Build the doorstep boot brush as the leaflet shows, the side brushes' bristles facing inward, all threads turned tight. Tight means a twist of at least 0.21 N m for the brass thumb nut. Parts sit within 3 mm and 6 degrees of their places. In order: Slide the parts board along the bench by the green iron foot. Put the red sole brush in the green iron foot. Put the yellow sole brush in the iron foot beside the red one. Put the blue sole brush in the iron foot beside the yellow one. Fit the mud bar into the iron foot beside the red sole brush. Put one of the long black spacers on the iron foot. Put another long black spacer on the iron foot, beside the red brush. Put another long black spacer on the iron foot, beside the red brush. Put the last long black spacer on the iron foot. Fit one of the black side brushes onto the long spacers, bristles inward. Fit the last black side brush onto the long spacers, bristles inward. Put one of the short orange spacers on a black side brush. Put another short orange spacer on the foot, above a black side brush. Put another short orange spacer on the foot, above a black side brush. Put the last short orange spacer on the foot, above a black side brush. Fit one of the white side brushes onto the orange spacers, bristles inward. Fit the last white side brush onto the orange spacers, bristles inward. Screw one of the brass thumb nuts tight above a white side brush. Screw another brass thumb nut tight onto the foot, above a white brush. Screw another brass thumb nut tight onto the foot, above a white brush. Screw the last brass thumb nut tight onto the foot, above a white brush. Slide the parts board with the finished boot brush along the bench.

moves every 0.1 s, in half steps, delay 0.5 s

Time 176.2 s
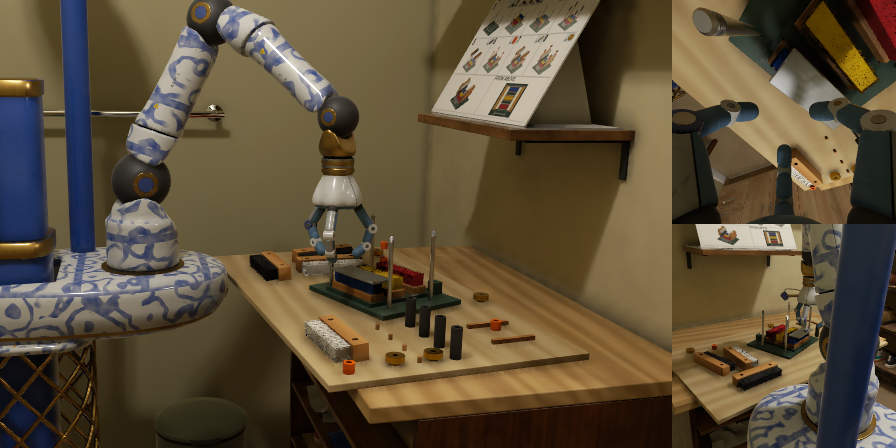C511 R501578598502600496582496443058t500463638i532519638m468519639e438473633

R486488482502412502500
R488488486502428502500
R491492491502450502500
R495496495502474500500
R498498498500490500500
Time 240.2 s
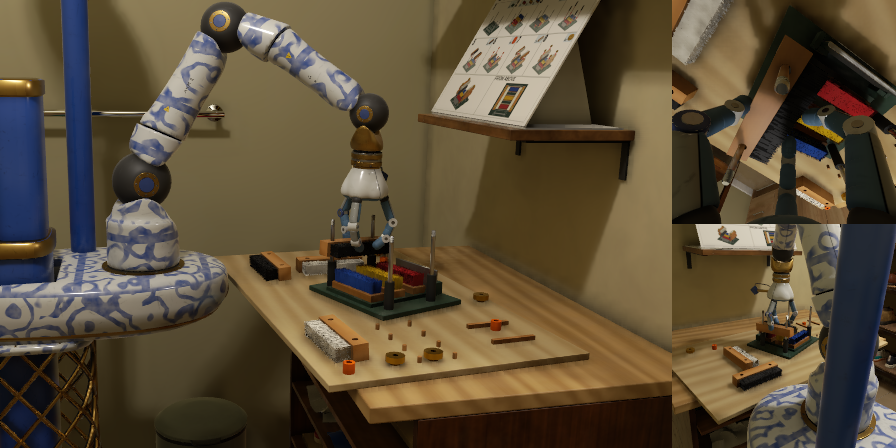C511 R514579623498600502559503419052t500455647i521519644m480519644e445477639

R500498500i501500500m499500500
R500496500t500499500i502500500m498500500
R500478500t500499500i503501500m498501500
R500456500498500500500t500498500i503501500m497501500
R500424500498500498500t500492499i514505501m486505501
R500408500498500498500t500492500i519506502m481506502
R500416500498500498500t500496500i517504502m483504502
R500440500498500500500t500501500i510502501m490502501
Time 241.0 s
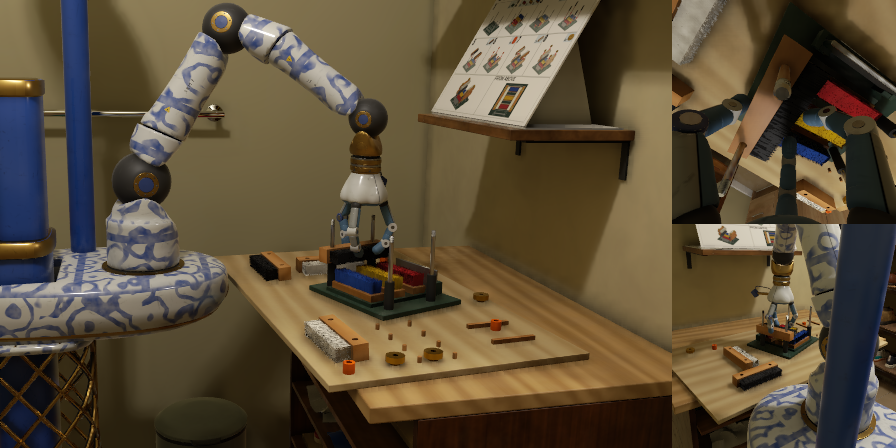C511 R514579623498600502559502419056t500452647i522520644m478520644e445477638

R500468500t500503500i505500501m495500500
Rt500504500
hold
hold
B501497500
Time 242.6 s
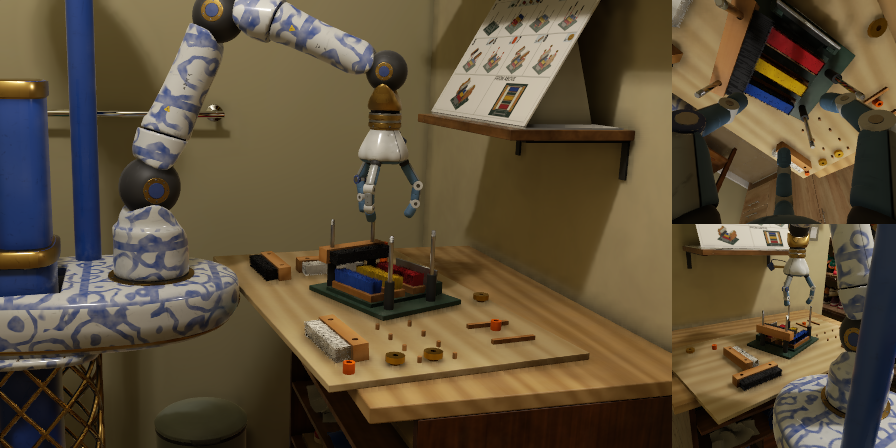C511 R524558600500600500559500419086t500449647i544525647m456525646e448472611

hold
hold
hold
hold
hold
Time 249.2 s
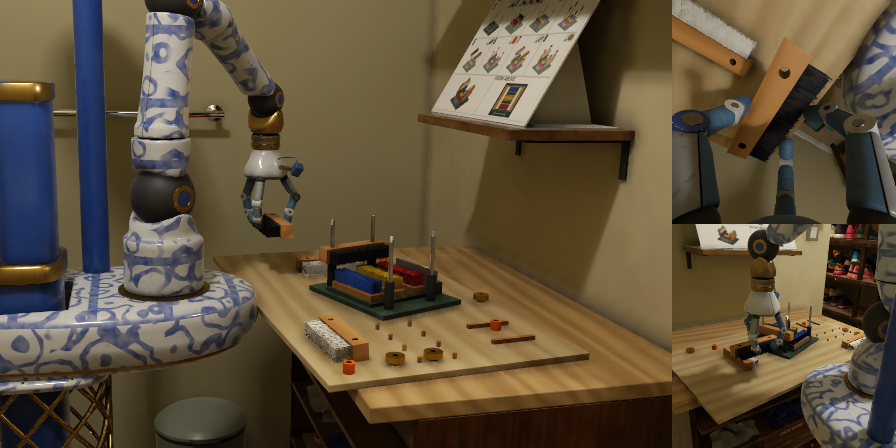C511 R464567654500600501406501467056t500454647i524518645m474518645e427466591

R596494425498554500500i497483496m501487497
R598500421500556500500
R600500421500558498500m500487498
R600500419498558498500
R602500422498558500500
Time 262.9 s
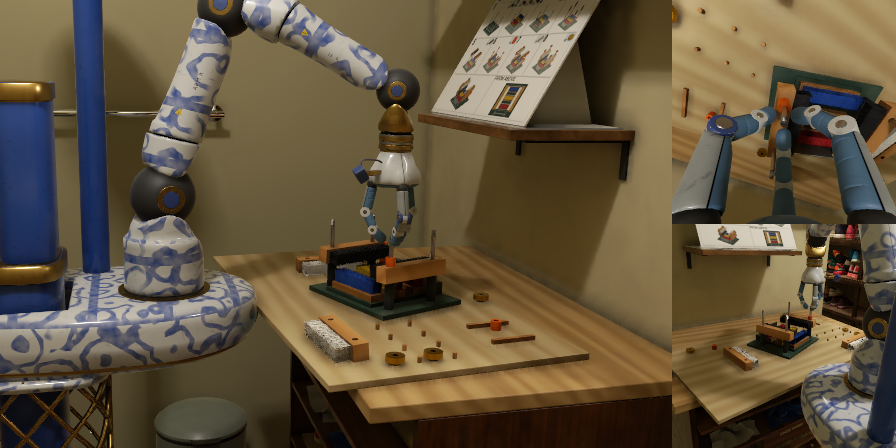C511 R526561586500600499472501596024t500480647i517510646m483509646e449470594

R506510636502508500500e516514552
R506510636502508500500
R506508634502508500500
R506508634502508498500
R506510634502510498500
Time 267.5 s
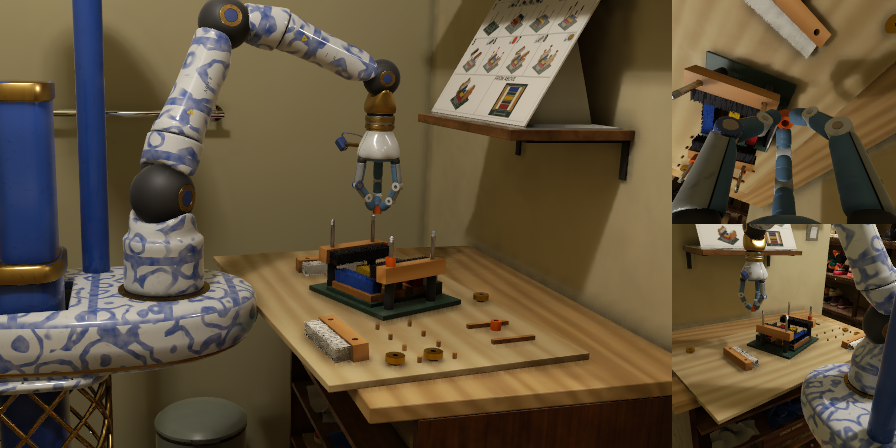C511 R521558640501600500594499534012t500488646i513508647m487507646e446474616

hold
R498506502
R496512502500500502500
R496516502
R498518502
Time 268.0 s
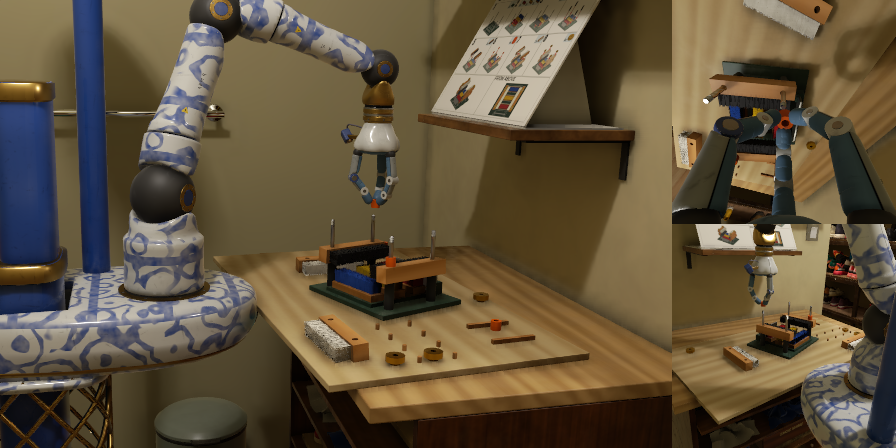C511 R520557636500600500598500520012t500488646i513508647m487507646e444473614

R498518500t500508496m512495494
R498518500
R500512500
R500504500
hold
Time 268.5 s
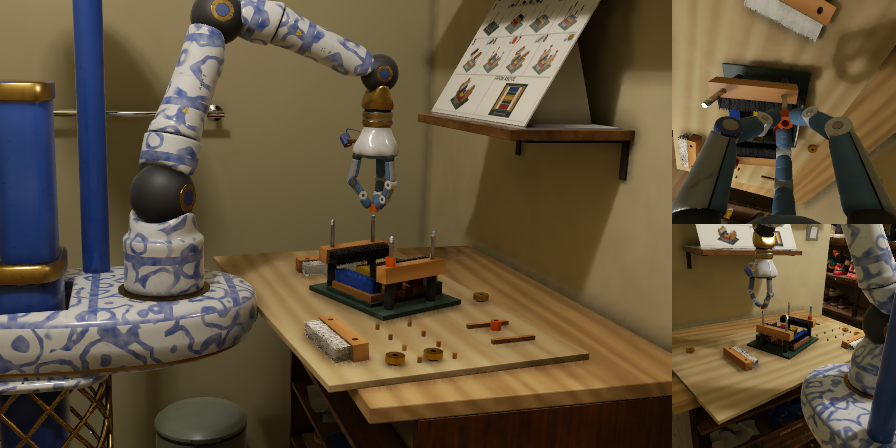C511 R519560636499600500598501520012t500488646i513508647m487507646e445474615

hold
R500524500
R500546500
R500556500
R500550500
R498530500
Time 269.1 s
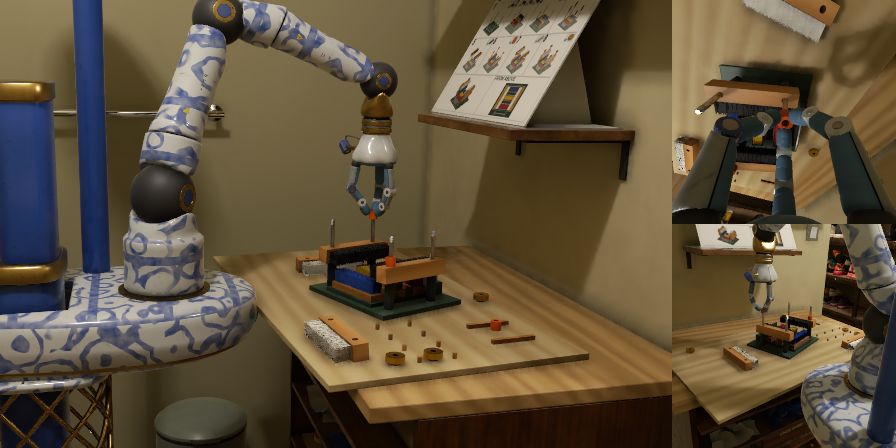C511 R519563636499600500598501520012t500488646i513508647m487508646e445474616

R500510500
hold
hold
R500498500t500504498i493496496m506497497
Rt500501500i499500500m501500500
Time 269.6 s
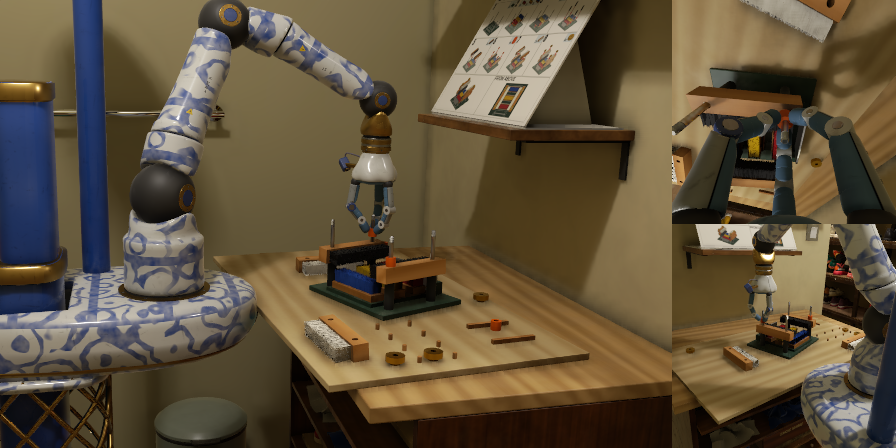C511 R519574636499600499598501520012t500488646i513508647m488508646e448476619

R500498500t500499500i501500500m499500500
R500494500t500498500i501501500m499501500
R500474500t500498499i502501499m498501499
R500450500t500497500m498501500
R500426498t500494500i504502500m495503500
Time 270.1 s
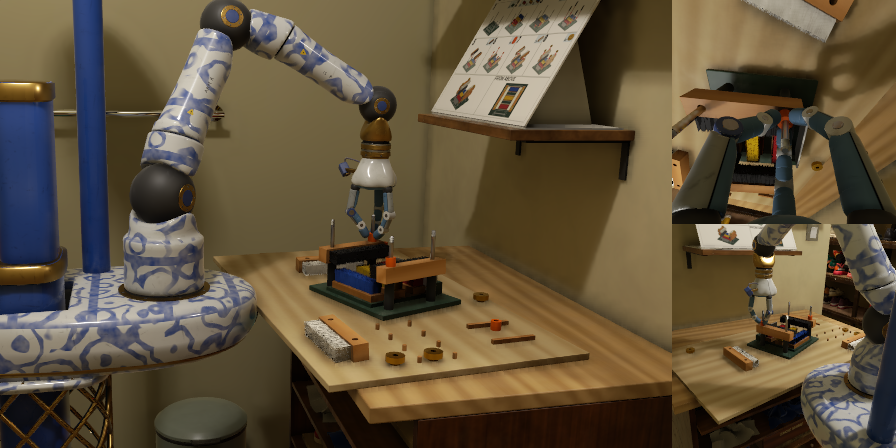C511 R519574636499600500598501520013t500487646i513508647m487508646e448476619

R503416494498506500500t500494500m496502500
R511434473498526498500t500496500
R521464446500550498500t500499500i501500500m500500501e495494487
R533484413502580496500e503498490
R542492388505604495500m501500500e511500493
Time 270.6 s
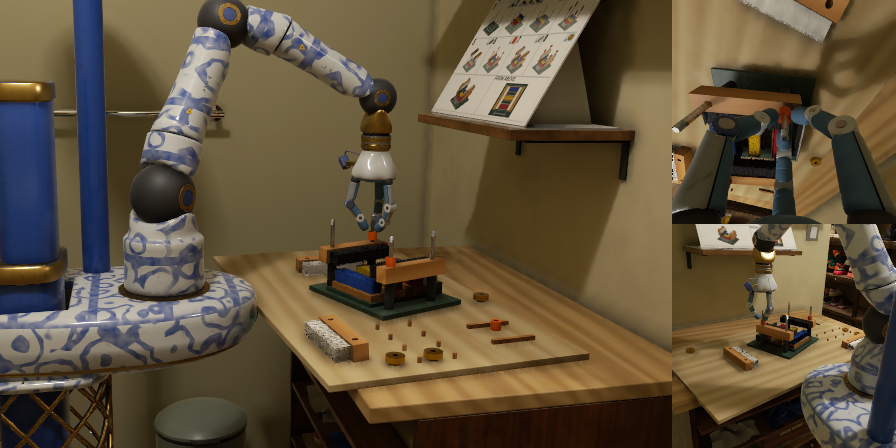C511 R519569636500600500598500520018t500484646i515509646m485509646e447475617

R545494374505616493500e519504496
R545494372507618493500e528510503
R545492372509618495500e541516507
R547492373509618495500
R549492373511618495500
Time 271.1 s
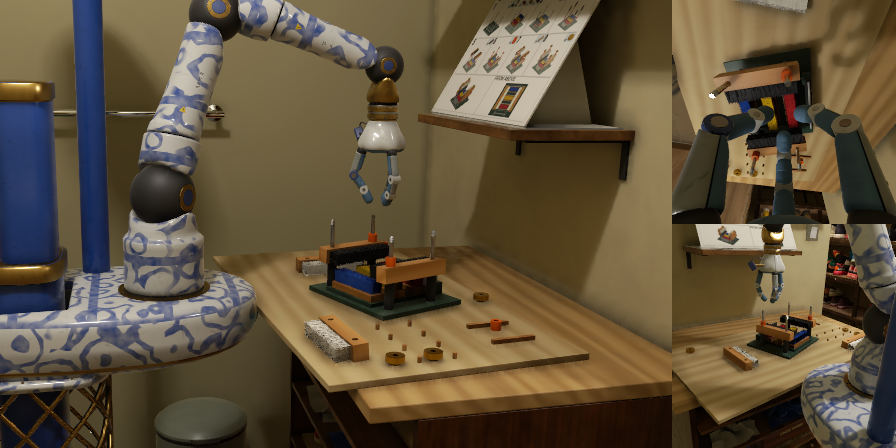C511 R524555623502600500597498476027t500479646i519510647m482511647e445472612

R547496375513616495500
R548504385513608495500
R552518403510592497500
R557546440506564497500
R564574473504536497500
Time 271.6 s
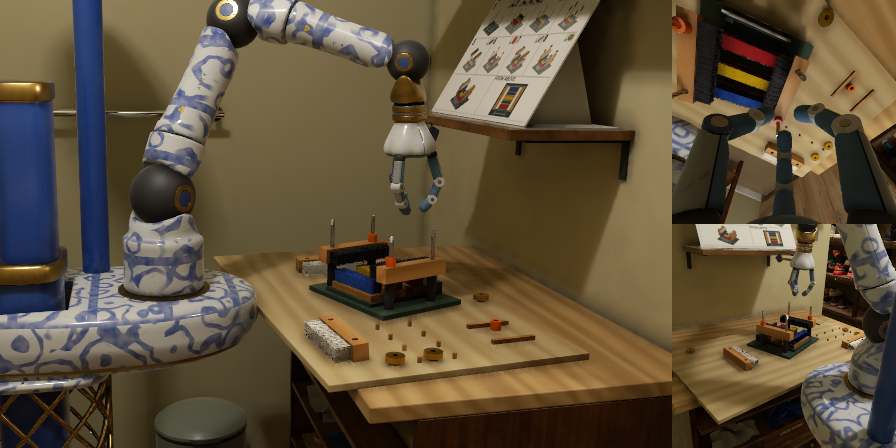C511 R537553590509600503526500403026t500479646i519510647m482511646e457477613

R568596502502516498500e570564504
R571608515
R572614521
R566608520
R548588516
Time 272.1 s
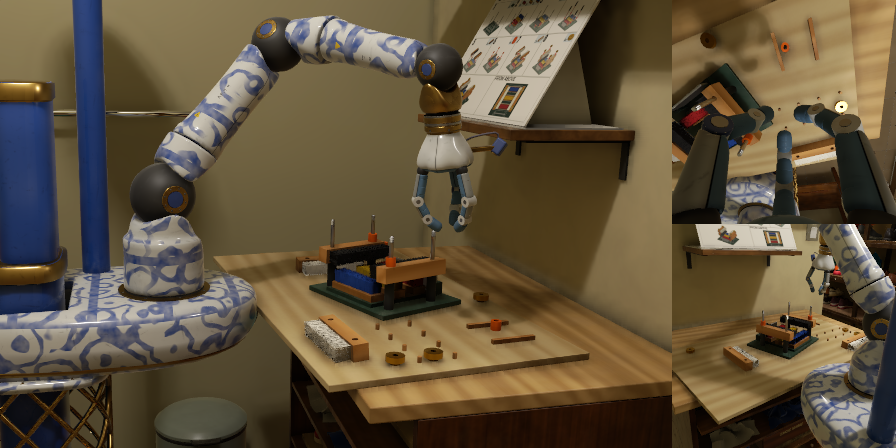C511 R551559566514599504449510414026t500479646i519510647m482511646e478489609

R531564514
R513534510
R503512504
hold
hold
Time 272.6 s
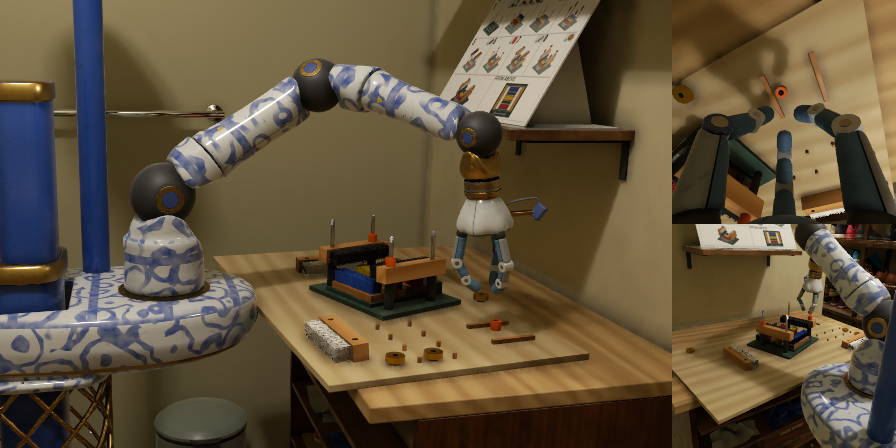C511 R568586569513599504445511417026t500479646i519510647m482511646e494507608

hold
hold
R496512502498500502500
R494522501495500505500i499500500
R498522502494500515500t500503499i495498498m504497498
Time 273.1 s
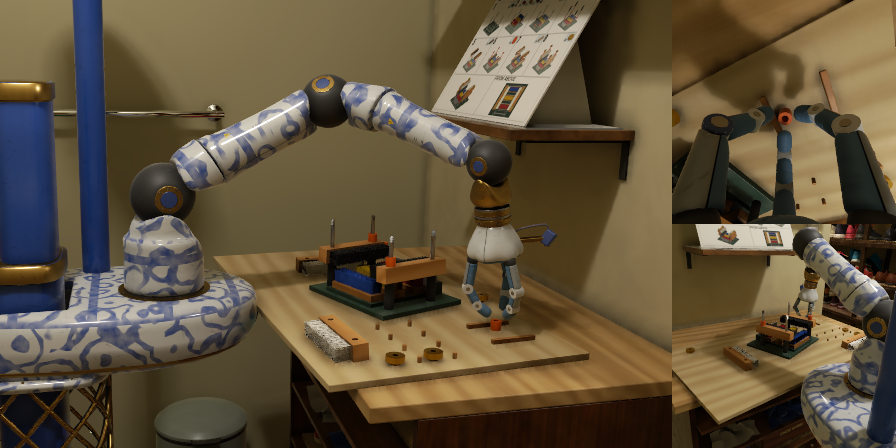C511 R571592570514599504446511417026t500479646i519510647m482511646e495509608

R504512500493500521500t500502500i498499500m501499500
R504506498496500516500t500504500i496498500m503498500
Rt500503501
R498500500t500504500i497498500m503498500
Rt500505500i496498500m503498500
Rt500505500i496498500m503498500
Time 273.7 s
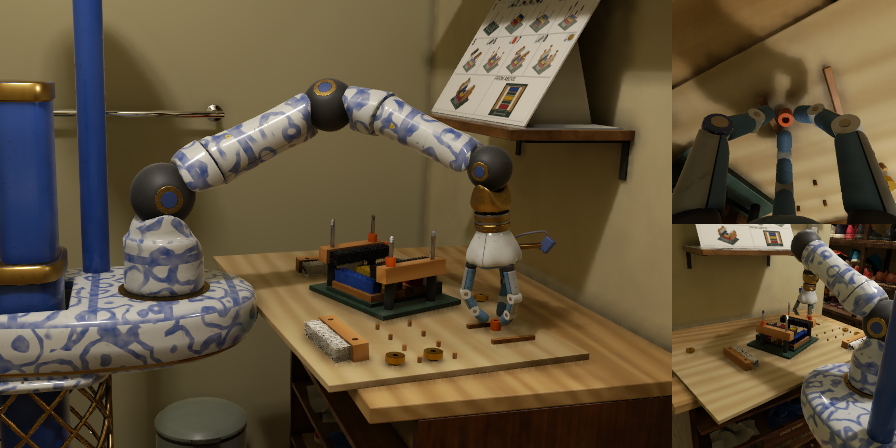C511 R570596570507600501445505416022t500480646i516509646m484510646e498514608

Rt500501499i499499499m501499499
Rt500504497i494496496m506496496
Rt500508496i490494494m511494494
Rt500509496i489493494m512494494
R498498500m511494494
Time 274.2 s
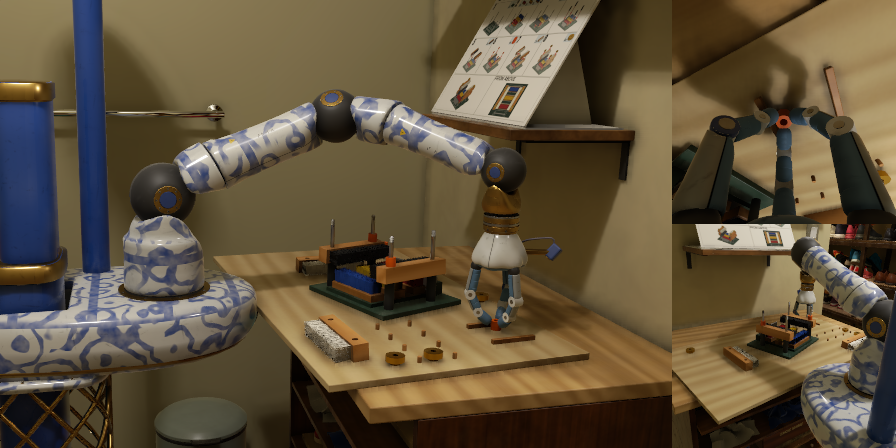C511 R570597570503600500445501416015t500485647i513508647m486508647e499516607

R495494495505500495500t500508496i490494494
R487486490509500491500i490495495m509494495
R469474488507500493500t500504498i495498498m504497498e479464506
R456464495502502496500
R453446525500512500500
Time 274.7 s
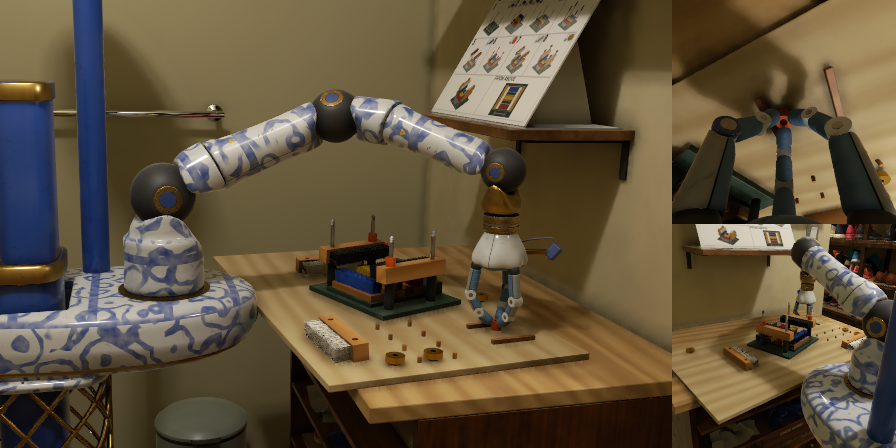C511 R570597570503600500445501416012t500486646i512507646m488507645e499516607

R454428551500522504500
R455414573497530506500
R456408583497532508500
R455404587497534508500e435466557
R455406587497534508500e437474553
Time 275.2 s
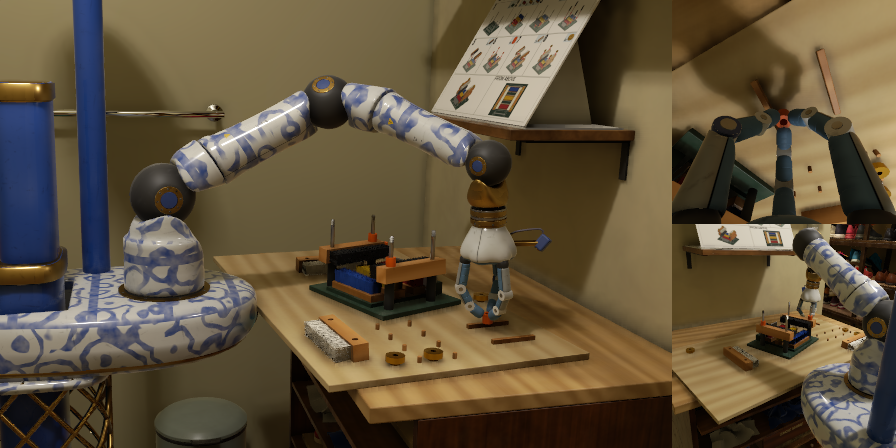C511 R564591569508600504444508417013t500486646i512507646m487507646e492505611

R460416580497532506500
R468430567497526506500
R479462544500518504500
R489490523500510502500
R495502509500504502500
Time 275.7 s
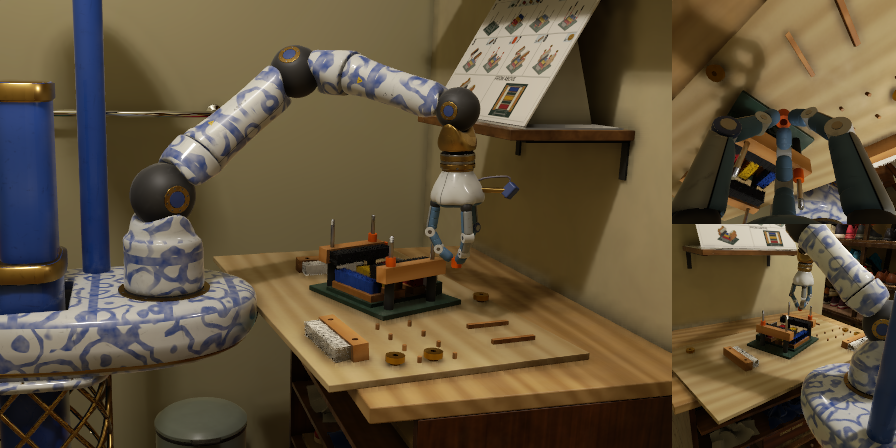C511 R552568588505600501424504435013t500486646i512507646m487507646e475495625

hold
R500500500i495496497m506497497
hold
hold
hold
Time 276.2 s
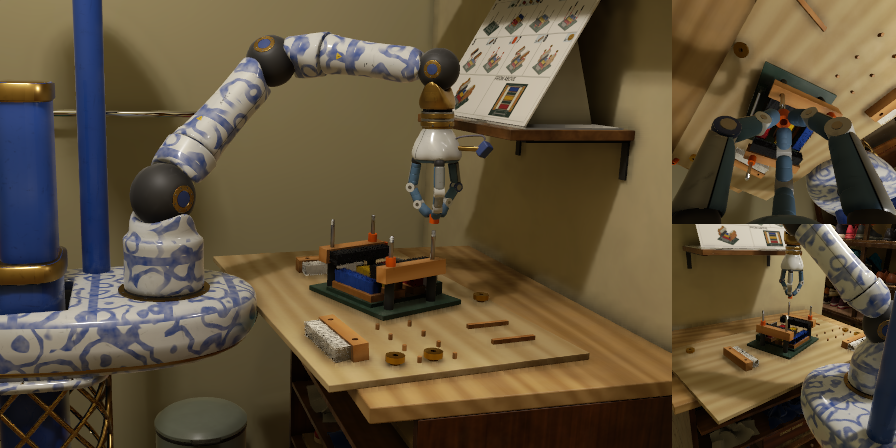C511 R545557601503600499414502449013t500486646i512507646m487507646e468492630

R502512498502500500500
R502524498504500498500
R502526498
R500520502
R500512502
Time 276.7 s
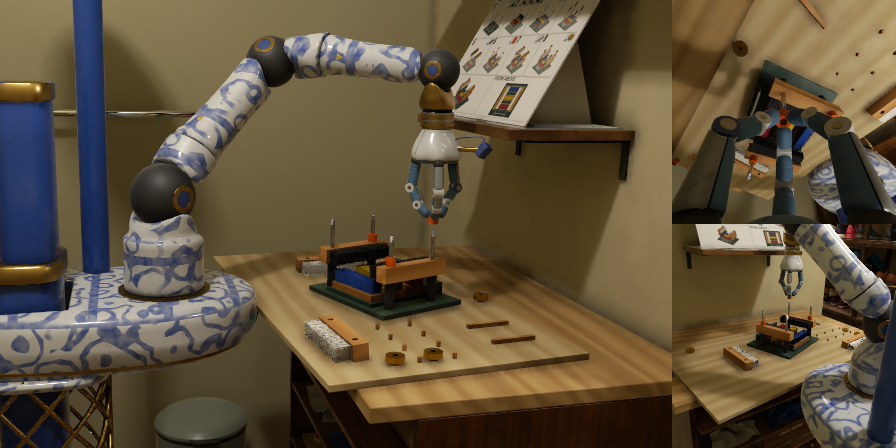C511 R545557601502600498414501449012t500486646i512507646m487508646e468492630

R500506500
hold
hold
R500522500
R500544500
